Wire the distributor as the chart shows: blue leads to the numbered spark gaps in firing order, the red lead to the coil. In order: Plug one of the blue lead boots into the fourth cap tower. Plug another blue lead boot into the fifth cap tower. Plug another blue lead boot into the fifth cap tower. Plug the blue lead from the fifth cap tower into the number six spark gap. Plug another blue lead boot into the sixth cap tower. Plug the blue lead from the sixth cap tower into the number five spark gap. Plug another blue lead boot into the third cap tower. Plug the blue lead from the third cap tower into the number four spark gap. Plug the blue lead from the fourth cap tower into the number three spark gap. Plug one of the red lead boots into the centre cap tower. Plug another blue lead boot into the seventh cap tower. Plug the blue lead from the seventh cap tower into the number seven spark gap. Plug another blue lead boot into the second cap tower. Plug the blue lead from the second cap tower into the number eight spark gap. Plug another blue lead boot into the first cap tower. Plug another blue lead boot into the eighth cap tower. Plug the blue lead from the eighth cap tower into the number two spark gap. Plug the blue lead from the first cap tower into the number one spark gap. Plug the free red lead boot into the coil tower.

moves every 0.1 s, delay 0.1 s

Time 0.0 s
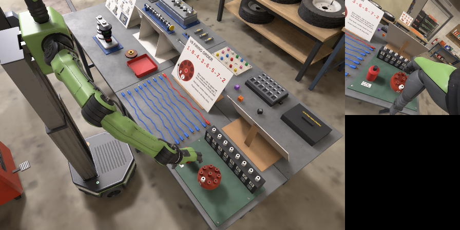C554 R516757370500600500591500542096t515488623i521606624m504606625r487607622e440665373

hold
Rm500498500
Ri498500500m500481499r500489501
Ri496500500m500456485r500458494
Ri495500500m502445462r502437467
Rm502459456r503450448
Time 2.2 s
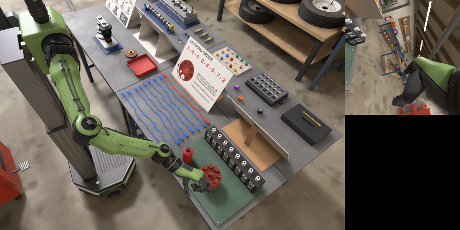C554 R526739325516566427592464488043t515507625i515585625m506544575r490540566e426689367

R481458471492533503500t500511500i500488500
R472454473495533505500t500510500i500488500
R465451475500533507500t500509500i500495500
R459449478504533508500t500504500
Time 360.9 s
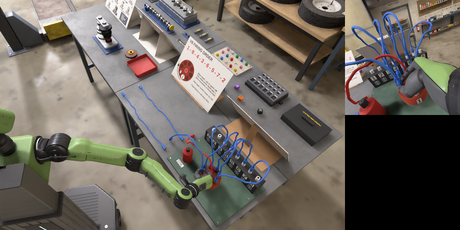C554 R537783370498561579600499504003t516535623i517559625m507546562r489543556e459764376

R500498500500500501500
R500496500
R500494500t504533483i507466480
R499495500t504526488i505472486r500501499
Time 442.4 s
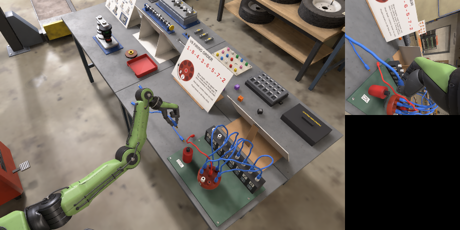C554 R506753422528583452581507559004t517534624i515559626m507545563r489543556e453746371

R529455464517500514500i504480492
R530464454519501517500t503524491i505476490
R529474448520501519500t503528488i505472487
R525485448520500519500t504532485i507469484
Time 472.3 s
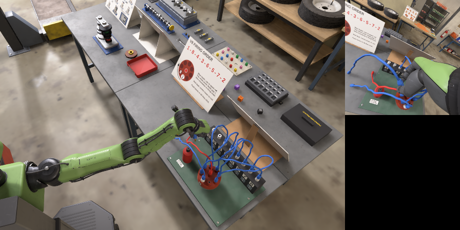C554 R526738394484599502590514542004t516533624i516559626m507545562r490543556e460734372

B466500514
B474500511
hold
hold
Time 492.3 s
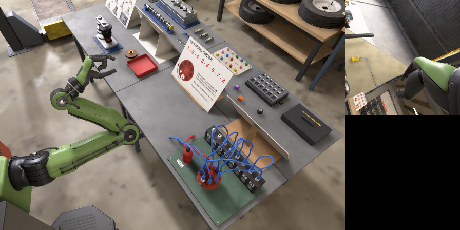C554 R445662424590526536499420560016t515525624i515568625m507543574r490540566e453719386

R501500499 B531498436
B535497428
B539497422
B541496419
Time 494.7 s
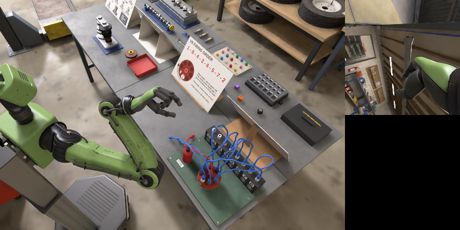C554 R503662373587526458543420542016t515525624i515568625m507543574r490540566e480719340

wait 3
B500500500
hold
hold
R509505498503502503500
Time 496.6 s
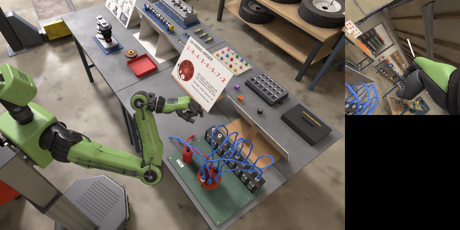C554 R524696388566571473575436515016t515525624i515568625m507543574r490540566e480732349

R508533522507499511500
R508534522507500512500
R507535522507500512500
R507535522506501512500
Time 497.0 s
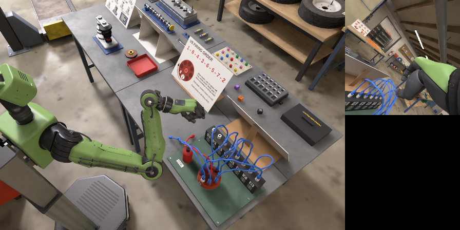C554 R528711397553583482585448509016t515525624i515568625m507543574r490540566e479740357

R505533521505501511500
R503520514503500507500
hold
R499500500
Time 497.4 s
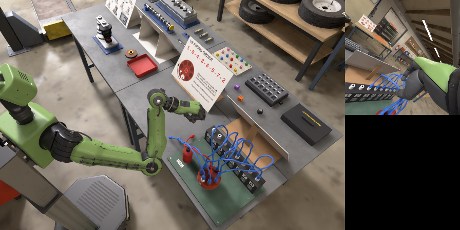C554 R529722404541590486591459506016t515525624i515568625m507543574r490540566e477746364

hold
R500500500
hold
hold
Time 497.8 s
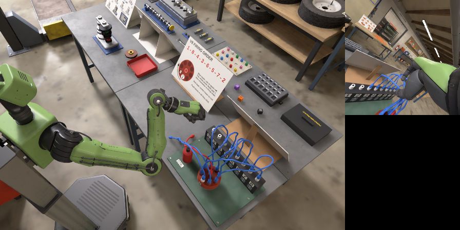C554 R529722404542590486591459506016t515525624i515568625m507543574r490540566e477746364

hold
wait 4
R502511509500498502500
R505525518501497504500
R506540525502497508500
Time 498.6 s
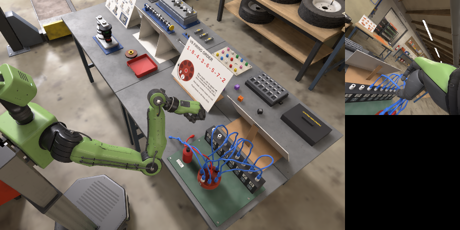C554 R529723405541590487591460507016t515525624i515568625m507543574r490540566e477746365

R506548529503499512500
R502553530503501516500
R497556529502502519500
R492557527501503520500
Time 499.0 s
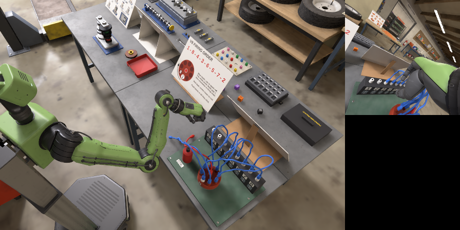C554 R531743416526596491597475507016t515525624i515568625m507543574r490540566e473754372

R488557525500504520500
R485558523499504519500
R483558521498504519500
R482559518497504518500
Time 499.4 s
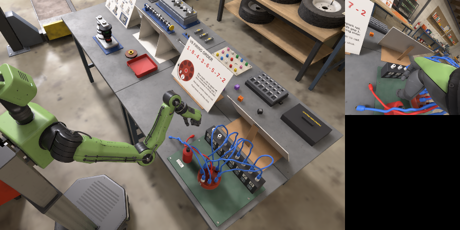C554 R525767427497599490600504502016t515525624i515568625m507543574r490540566e467761382

R482558515497504516500
R483557510497504512500
R485552505497503509500
R489543501498502505500
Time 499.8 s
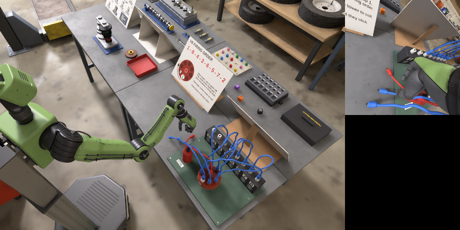C554 R517791433473595486596527495016t515525624i515568625m507543574r490540566e461766389

R493532499
R497518499
R499506500
hold
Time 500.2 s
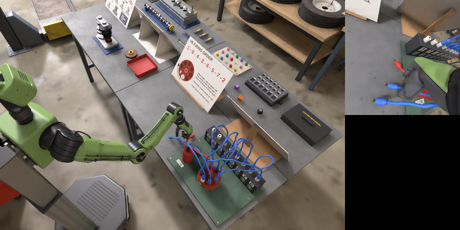C554 R514806433468594485595531493016t515525624i515568625m507543574r490540566e457770388

R500500500
R500500500
hold
hold
R501500500
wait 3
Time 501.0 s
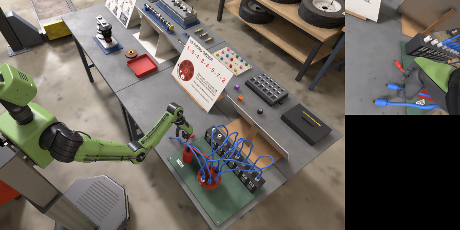C554 R514806433469594485595531493016t515525624i515568625m507543574r490540566e457770388

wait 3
R497506501501501499500t500504500i500498500
R495511501502502498500t501512498i502491498m500500498r500501498
R494516501503503497500t500505499i500497499m499500500r500500499
R494517502504503497500t500497500i500501500m500500501r501500500
R495517502504503497500m500500501r500500501
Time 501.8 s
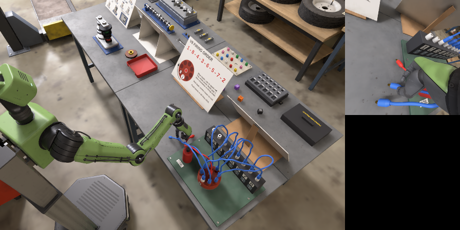C554 R512811433471595490596528491006t516532623i516563624m506543574r490540565e454774386

R496513501503502498500t499497501i499501501
R497507501t500506499i500496500m500500499
Rt500501500i500500501m500501500
Rt500499500
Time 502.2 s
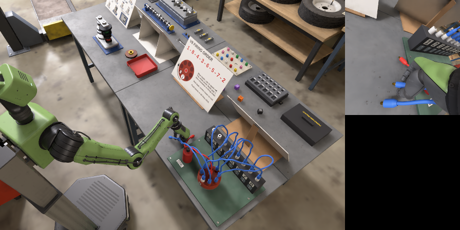C554 R511815434473596493596526490010t515529624i515565625m506543574r490540566e452776384

Rt500502500i500498500m500500501
Ri500494500
hold
Rt500503500i500495500
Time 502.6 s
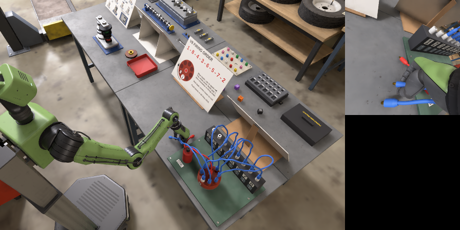C554 R511815434473596493596526490006t515531624i515562626m506543575r490540566e452776384

Rt500506499i501492498m500500499
Rt502522492i504476490m500500497r500500498
Rt505536483i508464480r500500497
Rt506541478i506460475m500500497
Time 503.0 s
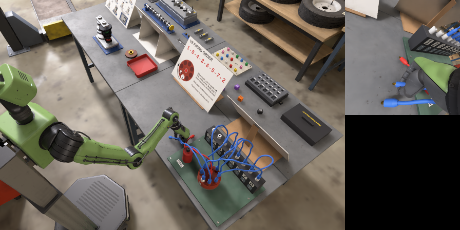C554 R511815434473596493596526490003t515533624i522558626m506544573r490541565e452776384

Rt507539479i502462476m500500497r500500497
Rt509539479i507461476m500500497r500500497
Rt509540479m500500497
Ri508460475m500500497r500501497
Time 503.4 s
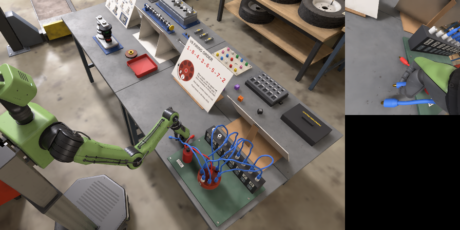C554 R511815434473596493596526490002t511534623i516558625m507544569r490541561e452776384

hold
Rm500500497r500501497
hold
Rm500500497r500501497
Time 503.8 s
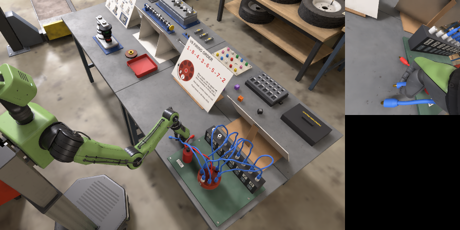C554 R511815434473596493596526490001t510534623i516558625m507544566r490542559e452776384

hold
hold
Rm500501499
hold
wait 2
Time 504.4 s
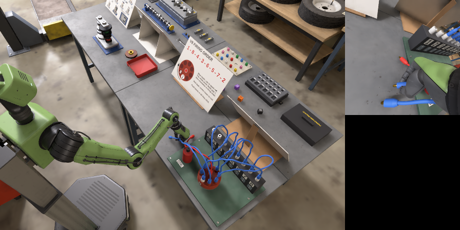C554 R511815434473596493596526490002t510534623i516558625m507545563r490543556e452776384

hold
hold
hold
hold
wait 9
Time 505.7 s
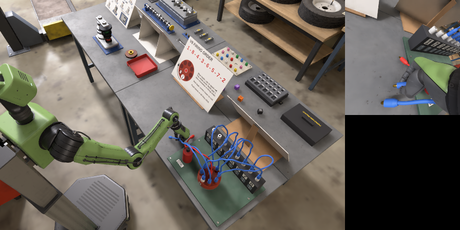C554 R511815434473596493596526490002t509535623i516558625m507545563r490543556e452776384

hold
hold
hold
hold
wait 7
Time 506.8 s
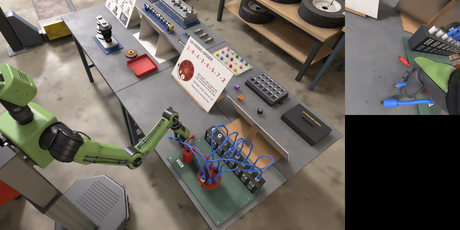C554 R511815434473596493596526490002t509535623i516558625m507545563r490543556e452776384

hold
hold
hold
hold
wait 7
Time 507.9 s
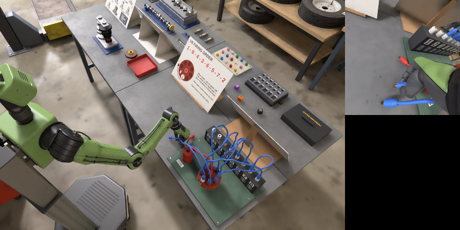C554 R511815434473596493596526490002t509535623i516558625m507545563r490543556e452776384

hold
hold
hold
hold
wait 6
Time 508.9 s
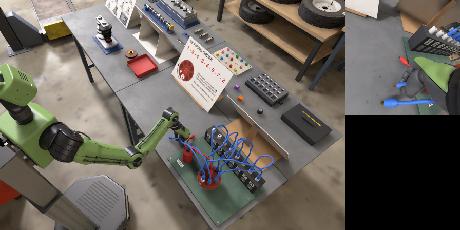C554 R511815434473596493596526490002t509535623i516558625m507545563r490543556e452776384

hold
hold
hold
hold
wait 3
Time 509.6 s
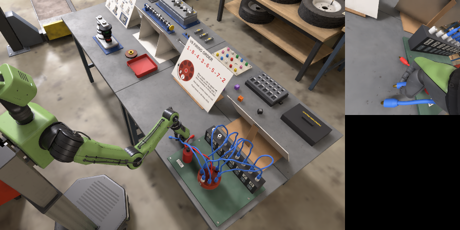C554 R511815434473596493596526490002t509535623i516558625m507545563r490543556e452776384

R501484500
R504468500499498499500
R512453505501494495500
R518447510502490492500
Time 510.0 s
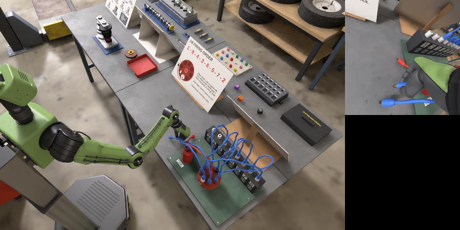C554 R512809434474596492596525491002t509535623i516558625m507545563r490543556e454774385

R523441510502488490500
R525442508502487489500
R527443505500485487500
R530445502499483485500
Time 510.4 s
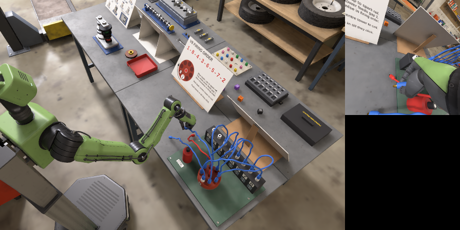C554 R523783438491599492599510510002t509535623i516558625m507545563r490543556e462765388

R536452498495480484500
R541461495491478482500
R543475491487478483500
R542489488484478484500
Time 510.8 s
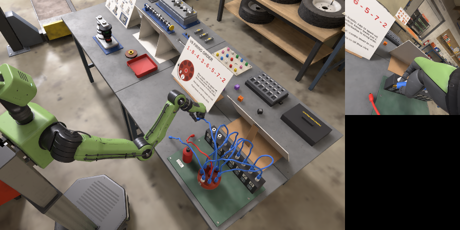C554 R539764436518597484592490538002t509535623i516558625m507545563r490543556e468757387

R542502485481478484500
R540512484479479485500
R537524480479482488500
R532533479482486490500
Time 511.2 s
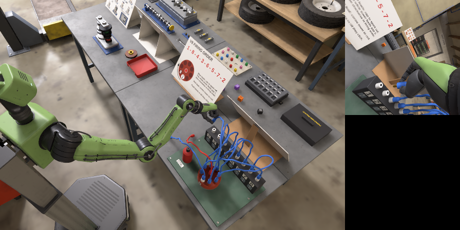C554 R555764431541586470575486564002t508535623i516558625m507545563r490543556e470756383

R520536485489491494500
R507532494496495497500
R500520499499498499500
hold
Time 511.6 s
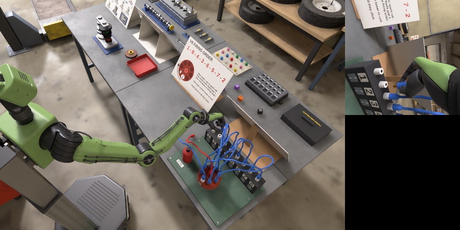C554 R565778424554575462564492576002t508535623i516558625m507545563r490543556e469759379

R499500501
hold
hold
hold
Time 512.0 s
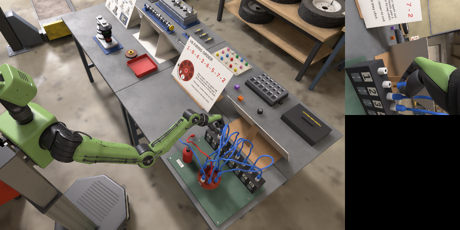C554 R565779424554575462564492577002t508535623i516558625m507545563r490543556e469759379

hold
hold
hold
hold
